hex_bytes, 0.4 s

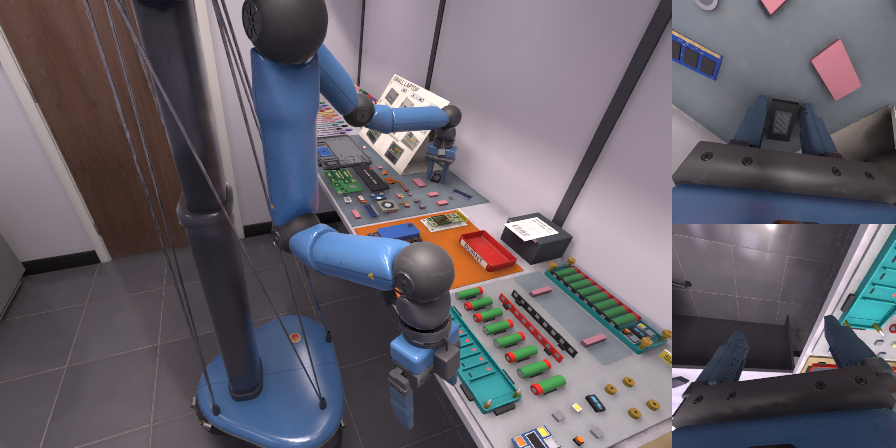R 155 513 269, 16 97 -20, 78 0 63, 94. L 384 585 1112, 0 100 0, -88 0 48, 42. Base. Camera 602, 2 59 81, 100 -3 0

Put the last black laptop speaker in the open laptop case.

8008008008008008000007FD8027E0800800800B00800800800
